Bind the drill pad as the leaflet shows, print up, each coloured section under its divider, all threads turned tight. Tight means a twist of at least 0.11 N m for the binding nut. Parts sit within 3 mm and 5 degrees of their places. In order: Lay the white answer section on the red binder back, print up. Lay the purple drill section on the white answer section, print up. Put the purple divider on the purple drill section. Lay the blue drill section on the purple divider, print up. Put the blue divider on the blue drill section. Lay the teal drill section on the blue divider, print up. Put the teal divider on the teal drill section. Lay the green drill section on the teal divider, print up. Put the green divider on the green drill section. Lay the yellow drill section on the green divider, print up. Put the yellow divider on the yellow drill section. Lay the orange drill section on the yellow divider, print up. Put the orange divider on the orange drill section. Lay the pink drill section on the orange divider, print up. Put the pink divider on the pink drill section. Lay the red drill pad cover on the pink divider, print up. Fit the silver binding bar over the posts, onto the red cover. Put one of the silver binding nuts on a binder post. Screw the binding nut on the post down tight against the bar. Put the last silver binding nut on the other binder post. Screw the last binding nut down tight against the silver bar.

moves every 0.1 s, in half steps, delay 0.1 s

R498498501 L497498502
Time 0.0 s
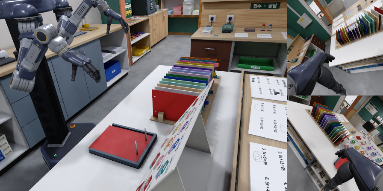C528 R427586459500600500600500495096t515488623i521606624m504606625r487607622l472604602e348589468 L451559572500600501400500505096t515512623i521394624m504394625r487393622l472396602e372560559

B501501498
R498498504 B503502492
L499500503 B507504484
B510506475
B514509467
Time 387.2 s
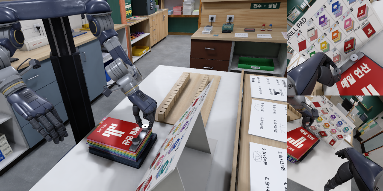C528 R423587370500600499591500458096t515488623i521606624m504606625r487607622l472604602e338572412 L493616407500600501425500566009t517471624i515437625m507456565r490459557l479459552e477601494

L499500503498604501500e527500547
L499500503498604501500t499480494m500499499r499499499
L499500503500604500500
L499498503501604502500
L500500504501604502500
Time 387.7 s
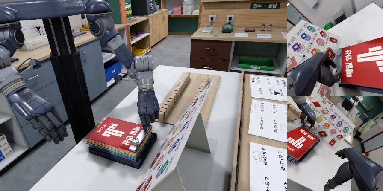C528 R423587370500600499591500458096t515488623i521606624m504606625r487607622l472604602e338572412 L493616406501600500513500599010t516471624i515436625m507455563r490458556l478458551e486597500

L500500504501606502500
L499498503501606502500
L499498503501604502500
L500498504501602502500
L500498504501600502500
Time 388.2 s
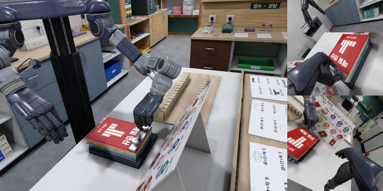C528 R423587370500600499591500458096t515488623i521606624m504606625r487607622l472604602e338572412 L493616407501600499589500545009t516470624i515436626m507455563r490458556l478458551e495581486

L499498503501582502500
L499496503501544502500t499482494r500499499
hold
hold
hold
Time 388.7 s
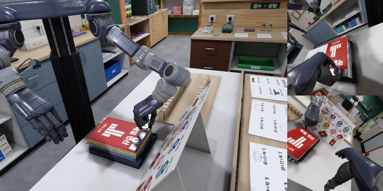C528 R423587370500600499591500458096t515488623i521606624m504606625r487607622l472604602e338572412 L493616407499600500600501509009t515470624i515436626m507455563r490457556l478458551e494572476

L499498503502498499500t500489497i502513496
L499498503502492499500t500498500i500502500
L499498503500472500500t500501500i500499500
L499500503500450500500t500502500i500498500e510536548
L499500503499424498500t501503500i500497500
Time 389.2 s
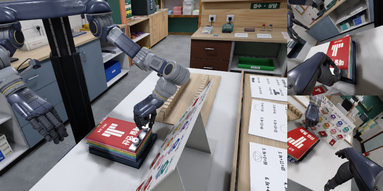C528 R423587370500600499591500458096t515488623i521606624m504606625r487607622l472604602e338572412 L493616407500600500596500529013t514472624i515433626m507455563r490457556l478458551e495576481

L499500503500406500500t501503500i500497500
L498498501498398501500
L498498501500394500500
L497498502500394500500m500501503r500501502l500501502
L497498502498396501500m500501506r500503503l500502504
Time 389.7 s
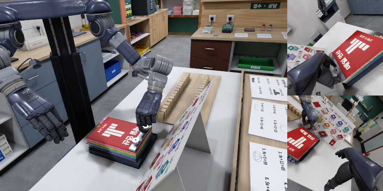C528 R423587370500600499591500458096t515488623i521606624m504606625r487607622l472604602e338572412 L493616407500600501533499594017t515475624i515430626m507456563r490458556l478459552e489594499

L497498499498396501500i500501499m499500507r500502506l500501503
L498500501500396500500m499500506r500501504l501501505e466524497
L497500502502396499500m500500505
L498500501502394499500m500501503r500500502l501501504
L498500501502394499500m500500502r500500502l500500502
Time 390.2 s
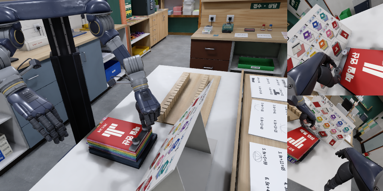C528 R423587370500600499591500458096t515488623i521606624m504606625r487607622l472604602e338572412 L493616407499600500440500580016t515475624i515431625m506457572r490460562l479461558e479601498

L498500501502394499500m500500502r500500502
L498500501502394499500r500500502e486470420
L497498502502400499500r500500502
L497498502502424499500
L497498502503450501500r500500501
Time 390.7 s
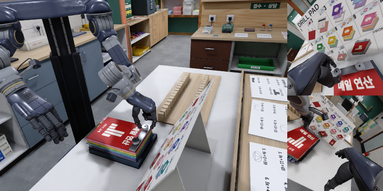C528 R423587370500600499591500458096t515488623i521606624m504606625r487607622l472604602e338572412 L493616407500600499400500503017t515476624i515431625m507457574r490460565l478461559e474595480

L499498503503462501500
L499498503500466500500
L498498501500466500500e472490468
L498498501500474500500e460498472
hold
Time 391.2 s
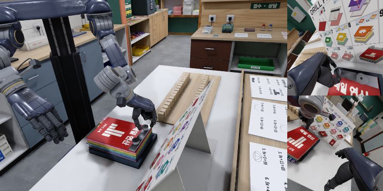C528 R423587370500600499591500458096t515488623i521606624m504606625r487607622l472604602e338572412 L493615407500600499404500471017t515476624i515431625m507457574r490460566l478461559e467592472

hold
hold
hold
L499500503t500499500
Lt500495500i500504500
hold
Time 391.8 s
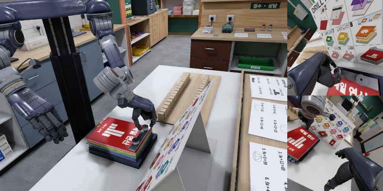C528 R423587370500600499591500458096t515488623i521606624m504606625r487607622l472604602e338572412 L493616407500600500404500471016t515475624i515431625m507457574r490460566l478461559e467593472

Lt499500500i500504500
Li500504500
Li500504500
Lt500498500i500501500
Lt501490498i501507498m500499499r500500499l501500499
Lt501483496i502513496m500500497r500500497l501500497
hold
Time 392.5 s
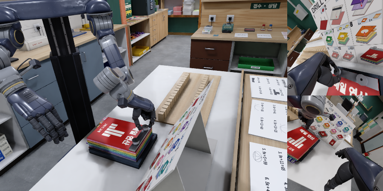C528 R423587370500600499591500458096t515488623i521606624m504606625r487607622l472604602e338572412 L493616407500600500404500471012t515473625i515436625m507457573r490460565l479461559e467593472

Lt501484496i502514496m500500497r500500497
L501498502500516500500t502484496m500500497r500500497l501500498
L501498502500542500500m500500497l501499498
L501498502500572500500t501491498i501508498m500500497r500500497l500500498
L501500502500600500500m500500497l500500498
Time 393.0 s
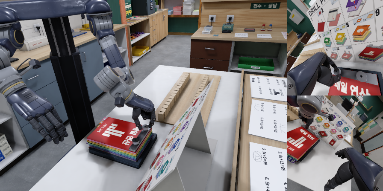C528 R423587370500600499591500458096t515488623i521606624m504606625r487607622l472604602e338572412 L493616407500600500400500492010t516472625i515437625m507457569r490460561l479460555e469597479

L502500503500614500500t500489497i502509497m500500497r500499497l500500498
L502500503500616500500t500487496i502511496m500500497l500499498
L499500503500616500500t499485496i502513496m500500497e521518564
L499500503500618500500t499484495i502515495m500499498r500499499l500499499
L499500503498618501500t499483495i503518494l500499499
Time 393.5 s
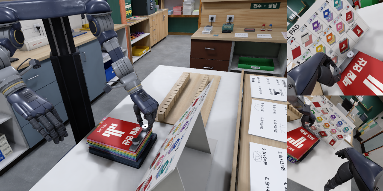C528 R423587370500600499591499458096t515488623i521606624m504606625r487607622l472604602e338572412 L493616407500600501444499583010t517471624i515436625m507456564r490459557l478459552e474603497

L499500503498616501500t499481494i503520493m500499499r499499499
L499498503498618501500r499499499
L500498504501618502500
L500500504501618502500r500499499
L500498504501618502500
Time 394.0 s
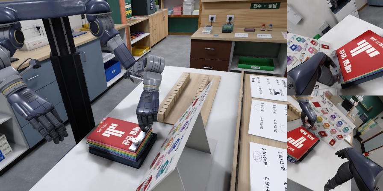C528 R423587370500600499591500458096t515488623i521606624m504606625r487607622l472604602e338572412 L493616407501600500548499587010t516470624i515436625m507455563r490458556l478458551e487593493

L500498504501614502500
L500498504501610502500
L500496504501580502500
L500496504501536502500
hold
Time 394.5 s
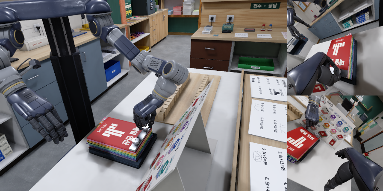C528 R423587370500600499591500458096t515488623i521606624m504606625r487607622l472604602e338572412 L493616406500600499599500517010t516470624i515436625m507455563r490457556l478458551e492576477

hold
Lt500483495i504519494
L499498503502496499500t500492498i502509498
L499498503502490499500t501500500i499500500
L500498504503472501500t501502500i499499500
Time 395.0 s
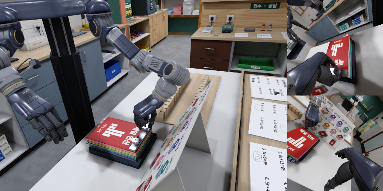C528 R423587370500600499591500458096t515488623i521606624m504606625r487607622l472604602e338572412 L493616407500600499598500518010t515470624i516435626m507455563r490457556l478458551e492576478

L500498504501452502500t500503500i499498500e502534538
L499500503500426500500t500503500i500498500
L499500503500406500500i500499499
L498500501500398500500
L498498501500396500500
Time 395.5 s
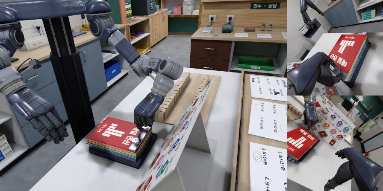C528 R423587370500600499591500458096t515488623i521606624m504606625r487607622l472604602e338572412 L493616407500600500569500572016t515474624i515431625m507455563r490457556l478458551e488592492

L498498501500396500500
L498498501500396500500
L498498501500396500500t500501500m500500501r500500501l500500501
L496498500499396498500m500501505r500500503l501502503
L496500500499398498500m500501506r500501504l501502505e471510482
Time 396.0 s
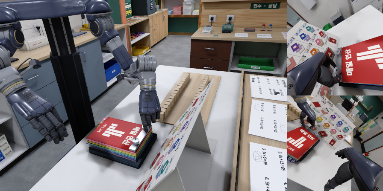C528 R423587370500600499591500458096t515488623i521606624m504606625r487607622l472604602e338572412 L493616407499600500478500598016t515475624i515431625m507455563r490458556l478458552e475603498

L498500501500398500500m499500506r500502506l500501504
L498500501502396499500m499500503r500500504l500500502
L498500501502396499500m500500502r500499503l500500502
L498498501502396499500m500500502r500500502
L497500502503398501500m500500502r500500502l500500502
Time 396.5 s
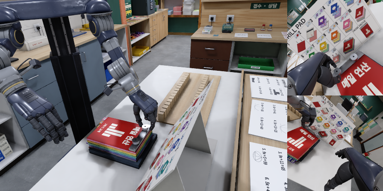C528 R423587370500600499591500458096t515488623i521606624m504606625r487607622l472604602e338572412 L494616407500600499407500538017t515476624i515431625m506456570r490458563l478460557e470600485

L497498502503418501500m500500502e490462432
L497498502502440499500m500500502r500501501
L499498503502448499500m500500502r500501501l501500501
L499498503501456502500m500500502e469480460
L498498501501476502500
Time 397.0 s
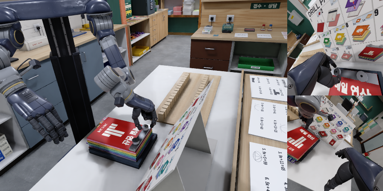C528 R423587370500600499591500458096t515488623i521606624m504606625r487607622l472604602e338572412 L493616407501600500404500473017t515476624i515431625m506457573r490459565l478460559e465593472

Ll500501501
hold
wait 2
Lt500498500
Lt500495500i500503500
hold
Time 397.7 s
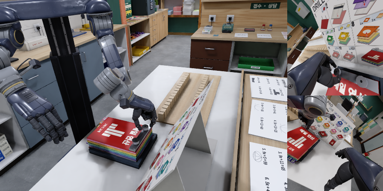C528 R423587370500600499591500458096t515488623i521606624m504606625r487607622l472604602e338572412 L493616407500600500406500467015t515475624i515431625m507457574r490460566l478461560e464593471

Lt500501500i500503501
Lt500501500i500503501
Li500505500
Li501507500
Li501507500
Lt501492498i501506498
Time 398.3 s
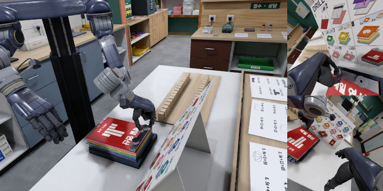C528 R423587370500600499591500458096t515488623i521606624m504606625r487607622l472604602e338572412 L493616407500600500406500467014t515476625i515437626m507457574r490460566l478461560e464593471

Lt502484496i502512495m500500497r500500498l501499498
Lt502477493i503519492r500500497
L499498503500516500500m500500497l501500497
L499498503500540500500t502479494m500500497r500500497l501500497
L499498503500568500500m500500497r500500497
L501498502498590501500i503520493m500500497r500500497l500500498
